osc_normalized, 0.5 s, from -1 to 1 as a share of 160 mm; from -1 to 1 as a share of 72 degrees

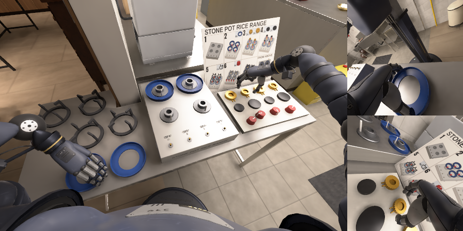R 656 -313 54, 0 0 -100, 45 89 0, 60, tips 15 10 124, 24 85 126, 6 85 125, -10 40 66, -21 39 60. L 213 331 13, 0 0 -100, 45 89 0, 96, tips 15 26 115, 21 -119 117, 4 -119 118, -12 -120 114, -28 -116 93. Base. Camera 122 7 526, 58 5 -82, 9 -100 0

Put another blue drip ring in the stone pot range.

[0.000, 0.000, 0.000, 0.000, 0.000, 0.000, -0.25, 0.000, 0.000, 0.000, 0.000, 0.000, 0.000, 0.000, 0.000, 0.000, 0.000, 0.000, 0.000, 0.000, 0.000, 0.000, 0.003, 0.001, -0.025, 0.000, 0.000, 0.000, -1.00, -0.001, 0.007, -0.008, 0.001, 0.024, 0.009, -0.001, 0.004, -0.001, 0.001, 0.040, 0.025, -0.001, 0.040, 0.027, 0.000, 0.000, 0.000]
